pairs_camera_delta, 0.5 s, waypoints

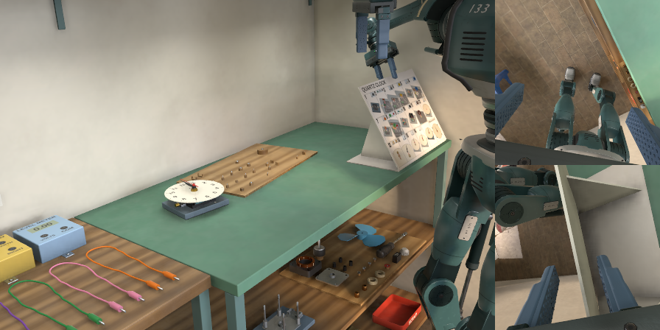R 497 -306 1795, 18 94 -28, -63 33 70, 42. L 252 -236 1034, 5 95 32, -11 -31 94, 110. Base. Camera 571, -5 -95 -32

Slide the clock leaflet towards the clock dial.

R: position x=+0 y=+5 z=+2 rotation rx=+0.2 ry=+0.0 rz=+0.0 grip=-15 | L: position x=+0 y=+0 z=+0 | base forward=+0 left=+0 turn_left=+0.0
